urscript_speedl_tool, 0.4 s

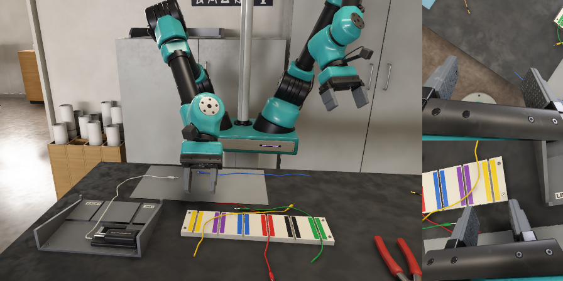R -25 339 634, -6 75 -66, -100 1 10, 46. L 375 193 848, 21 79 -57, -94 0 -34, 94. Camera 395, 0 34 94, 100 0 0

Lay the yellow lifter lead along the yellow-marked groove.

speedl(in_tool([0.012, -0.015, 0.013, -0.20, -0.03, 0.22]), a=5) # right
rq_move(214) # right
speedl(in_tool([0.000, 0.000, 0.000, 0.00, 0.00, 0.00]), a=5) # left
rq_move(0) # left
